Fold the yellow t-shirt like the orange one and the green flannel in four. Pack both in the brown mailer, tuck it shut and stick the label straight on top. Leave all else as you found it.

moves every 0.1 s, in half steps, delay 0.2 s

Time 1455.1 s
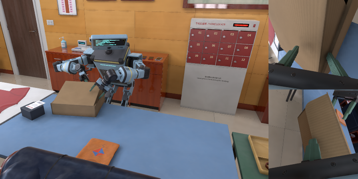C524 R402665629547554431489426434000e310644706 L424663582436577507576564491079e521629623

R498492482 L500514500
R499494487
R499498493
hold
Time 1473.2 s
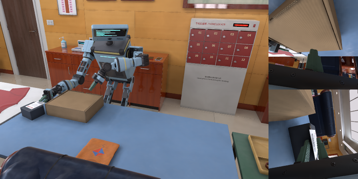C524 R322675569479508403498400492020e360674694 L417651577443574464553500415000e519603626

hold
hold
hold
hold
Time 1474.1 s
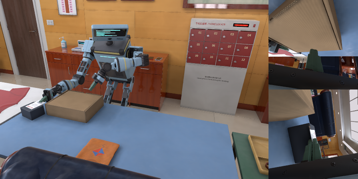C524 R322674569479508403498400492000e360674694 L417651577443574464553500415000e519603626

R504494507
R503496506
R503496506
R503494506
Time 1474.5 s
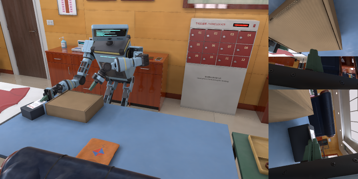C524 R323673570479508403498400492000e362675695 L417651577443574464553500415000e519603626

R503496506
R503496506
R504496504
R504496504
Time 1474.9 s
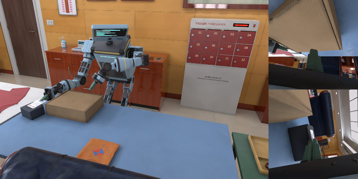C524 R324672571479508403498400492000e363677696 L417651577443574464553500415000e519603626

R503496506
hold
R500500500
hold
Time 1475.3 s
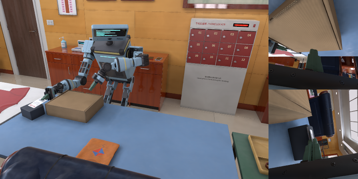C524 R324671573479508403498400492000e365678696 L417651577443574464553500415000e519603626

hold
R501474507e501500501 L490498510
R503448514500498500500 L480496520
R506442520500496500500 L476496521500502500500
R509448523500494500500 L476498521
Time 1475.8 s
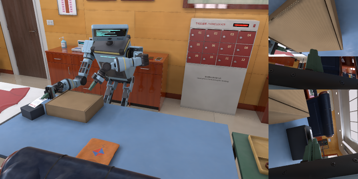C524 R325667573480508402498400492000e365678697 L415651578443574464553500415000e518603626

R514448528500492500500 L476496521
R519450535500490500500 L478496520
R521458541500490500500 L476498519
R524466544500490500500 L475498517
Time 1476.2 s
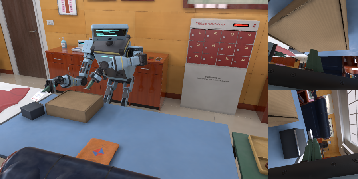C524 R327656579485509402499400492000e366679698 L410650583443574465552500415000e515602626

R529476542500490500500 L473498516
R534482542500492500500e497520528 L472500517
R538488544500492500500e503520531 L473500516
R543490542500492500500 L475500517
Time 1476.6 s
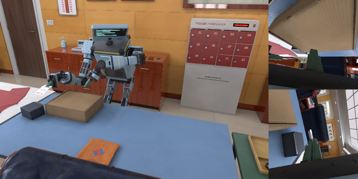C524 R333649589491509401499400491000e365682703 L404650587443574465552500415000e511601626

R548490542500492500500 L475500514
R548494542500492500500 L473502516
R546498542500492500500 L473500516
R546500542 L473500516
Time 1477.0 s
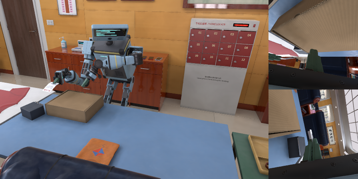C524 R343647598497509400500400491000e368687709 L399650590443574465552500415000e506601625

R544500541 L473500516e477490503
R544500541500498500500 L473500516
R544502541 L475498514
R544502541 L472498514
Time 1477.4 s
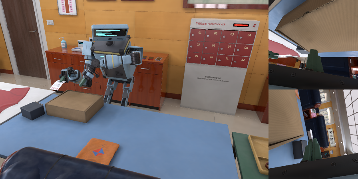C524 R353646608500509400500400491000e374691716 L393650594443574465552500415000e500600626

R544506541e530512541 L472500514
R541506538500498500500e527510541 L475502514
R526504522 L483500509
R510502507
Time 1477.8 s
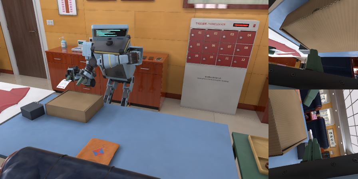C524 R362647617500509400500400491000e381694723 L387650597443574465552500415000e495599626

hold
hold
hold
B502503500
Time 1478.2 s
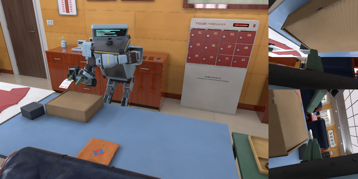C524 R365648619501509400500400491000e384695726 L385650598443574465553500415000e493599626

B504509500
B507516500
R503500497 B510522500
B513527500
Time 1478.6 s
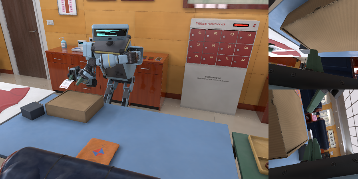C524 R366648617501509400500400491000e385695725 L387650596443574465552500415000e494599625

B515531500
B516533500
B516534500
B515533500
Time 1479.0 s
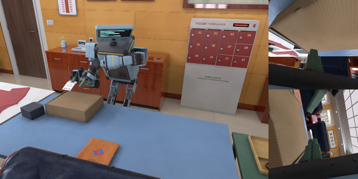C524 R376648607501509400500400491000e394695716 L397650587443574465552500415000e503599617

B514531500
B513528500
B512524500
B509519500
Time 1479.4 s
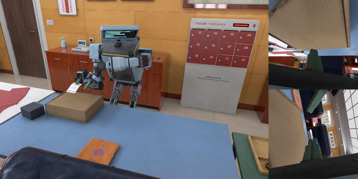C524 R388648596501509400500400491000e406695705 L409650576443574465552500415000e515599605

B506513500
B503507500
hold
L499500501
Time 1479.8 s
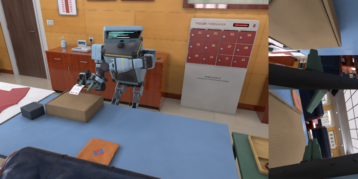C524 R394648590501509400500400491000e413695698 L415650570443574465552500415000e522599599

hold
hold
hold
hold
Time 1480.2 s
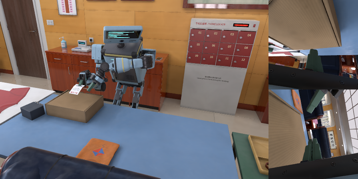C524 R394648591501509400500400491000e414695698 L415650570443574465552500415000e523599598

hold
R499510496 L493500499500508500500
R497520494503500500500 L486500494499516501500
R497528492507498499500 L482502493499518501500
R497532492507498499500 L479502496499516501500
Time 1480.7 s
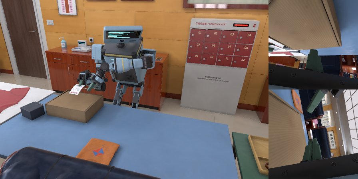C524 R394648590501509400500400491000e414695698 L414650570442574466550500414000e522600598

R497530494504500499500 L476504499499516501500
R499528499504500499500 L475504500500518503500
R500524500504500499500 L473504502500518503500
R500520500 L470506502499518501500
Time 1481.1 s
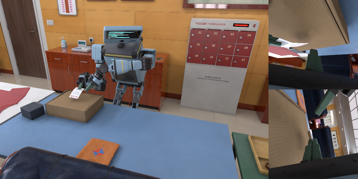C524 R393655589502513401499401487000e413695699 L410650569437573473539500408000e520603598

R501518501501500499500 L469508503499518501500
R501516504 L469508503499518501500
R501514504 L468510504499516501500
R501514504 L463512506501516501500
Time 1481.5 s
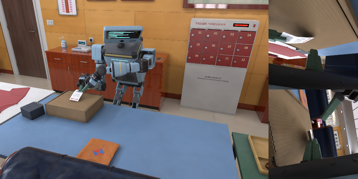C524 R393659589502515401498401485000e414696702 L403652569433572483525500403000e515608599

R501512504 L459518507501516501500
R501512504 L455524509499514501500
R501508504 L452528512499514501500
R500504503 L453526513499514501500
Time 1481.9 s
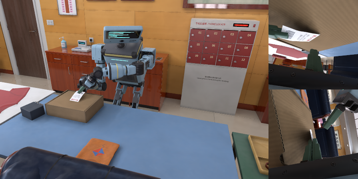C524 R394662590502515401498401485000e415696704 L395655571431572492513501401000e506613601

R500502500 L470516507499508501500
R500502500
hold
hold
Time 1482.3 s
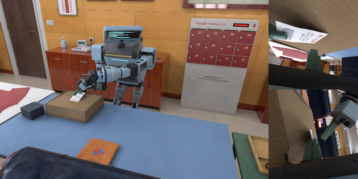C524 R394664590502515401498401484000e415697706 L386660573430571498503500400000e496619606

L500516500
L497532500
L497536500
L499528501
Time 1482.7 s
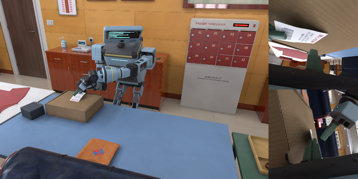C524 R394664590502515401498401485000e415697706 L386661573429571497504500400000e496619605

L500514500
L500506500
hold
hold
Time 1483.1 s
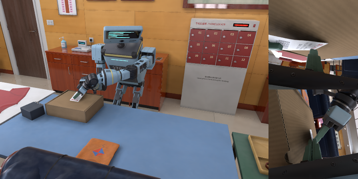C524 R394664590502515401498401484000e415697706 L386667573429571497504500400000e495623606

hold
L500504500
L500508500
L500510500
L500508500
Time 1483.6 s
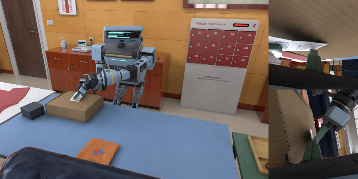C524 R394664590502515401498401485000e415697706 L386667573429571497504500400000e495623606

L500508500
L500506500
L500508500
L501510499
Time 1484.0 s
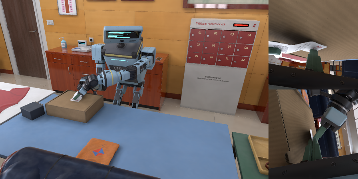C524 R394664590502516401498401484000e415697706 L386669573429571497504500400000e495624606

R500500500 L500500500
hold
hold
hold
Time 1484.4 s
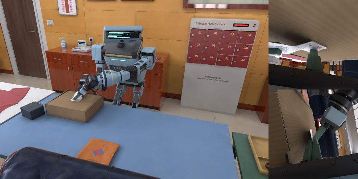C524 R394664590502516401498401484000e415697705 L386669573429571497504500400000e495624606

hold
hold
L501504499500502500500
R500498500500500500514 L501508499
R500496500
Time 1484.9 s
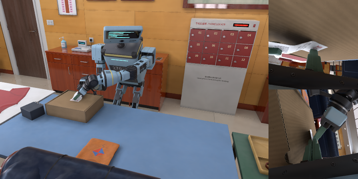C524 R394664590502515401498401484000e415697706 L386669574429571497504500400000e495624606

R500494500
R500498500
R500498500
R500500508
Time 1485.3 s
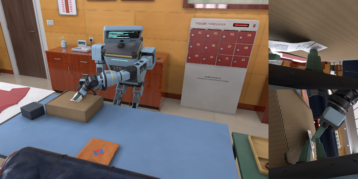C524 R394663590502516401498401484014e415697705 L386669573429570498503500400000e495624607

R500500517
R502500527
R502500533
R499498538
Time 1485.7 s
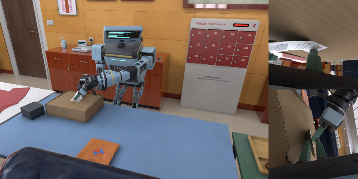C524 R394663592502515401498401485014e415697707 L386669574429570498503500400000e495624606

R492496542
R478490548
R464484554500500500508
R449482557499500501500e451498547
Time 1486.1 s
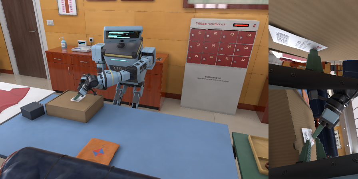C524 R394663601502516401498401484014e416698714 L386670574429570498503500400000e495624607

R440480556496502501515e444496551
R435482551496502501500
R437486544496500501505
R446490531
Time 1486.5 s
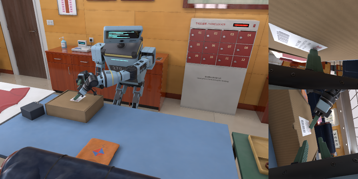C524 R383659613501514401499401486030e406697724 L386670574429570498503500400000e495624606

R462496519
R482498507
hold
hold
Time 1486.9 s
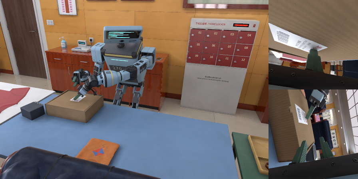C524 R372656621501512401499401488035e397695731 L386670574429570498503500400000e495624606

hold
hold
hold
R500502497
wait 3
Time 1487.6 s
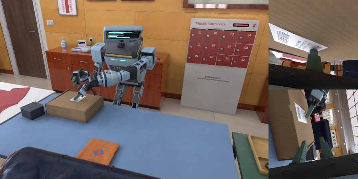C524 R371656621501512401499401488035e397695732 L386670574429570498503500400000e495624606

L501498499
L501490501
L504482516
L509484531
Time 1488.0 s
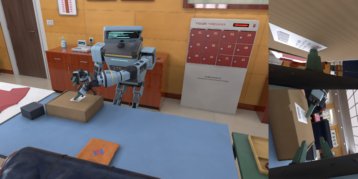C524 R371657621501512401499401488035e397695731 L386669573429571498503500400000e495624606

L513496541
L513508541
L509516528
L504518513
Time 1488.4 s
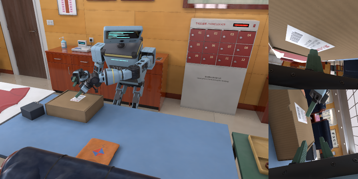C524 R371656621501512401499401488035e397695731 L388667580429571498503500400000e500622604

L500516503
L500512500
L500510500
hold
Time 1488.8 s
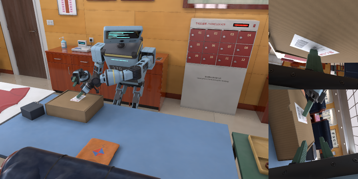C524 R371656621501512401499401488035e397695731 L389670583429570498503500400000e503622603

hold
L499504501503500497500
L500498506
L504492518
L510486530
L513494538
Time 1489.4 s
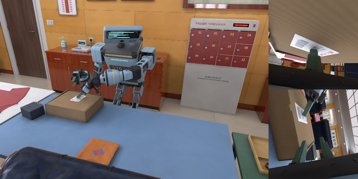C524 R371657621501512401499401488035e397695732 L389670583430571498503501400000e503622603

L513510538
L507516524
L501516510
L500516503
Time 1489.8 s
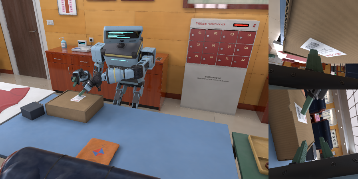C524 R371656621501512401499401488035e397695731 L392669591430571498503501400000e507620601

L500518503
L501520501
hold
hold
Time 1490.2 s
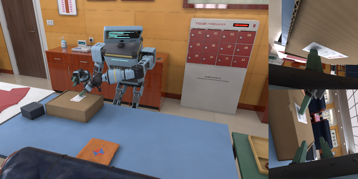C524 R371656621501512401499401488035e397695731 L392670592429570498503500400000e507620601

R496490504500500500506 L503496503501500493500
R493480510500500500512 L504474501501500493510
R493476513 L506452500
R493476513500500500505 L514446500499500499518
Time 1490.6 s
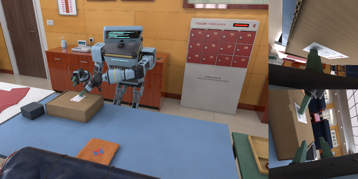C524 R371656621501512401499401488040e396695732 L393670592430571498503500400000e507620601

R492476511 L523448497e521466493
R489478511500500500505e477492503 L527450496501500499510e527466493
R489478511 L531454494e534468494
R489478511500500500504 L535452496500502500510
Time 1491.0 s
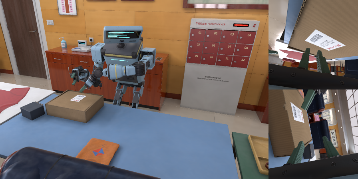C524 R369650624501512401499401488057e391694731 L396658592431572498503500400027e512611599

R489480511 L538458498
R487478513500500500505 L537460497500498500510
R487478513 L535464498501492499500
R486480511500500500505 L537466500501488493510
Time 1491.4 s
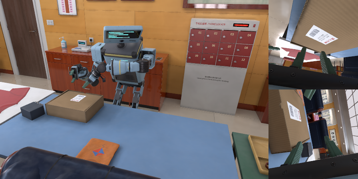C524 R367646627501512401499401488061e388692731 L403649591431572498503500400040e518607598

R486480511 L541468504501484493500
R486480511500500500504 L542468505501482493510
R486480511 L544470510501484490500
R483480511500500500505 L544474512501484490510
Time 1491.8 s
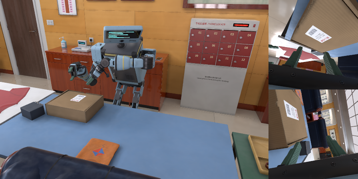C524 R364641629501512401499401488071e384691731 L411641591434575493512501401060e525600598

R483482511 L547476512501482493500
R483482511 L545478514501484493500
R489488506 L528488508
R496496501 L509496503500498497500
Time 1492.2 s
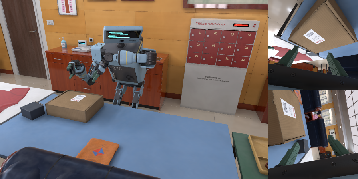C524 R360637632501512401499401487080e379689732 L421635593440579485525500403080e532592599

hold
hold
hold
hold
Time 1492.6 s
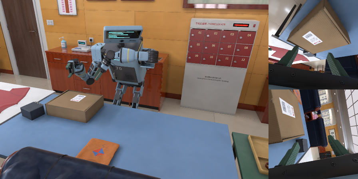C524 R359635633501512401499401488080e378688731 L425633594443580483529500404080e534589600

hold
hold
hold
hold
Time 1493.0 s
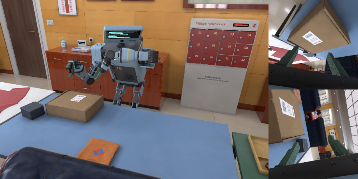C524 R359635633501512401499401488080e378688731 L425633594443580483528500404080e534589600

hold
hold
hold
hold
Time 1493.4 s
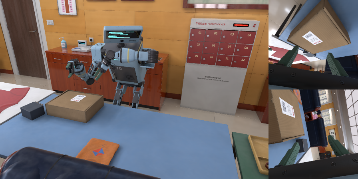C524 R359635633501512401499401488080e378688732 L425633594443580483528500404080e534589600

done
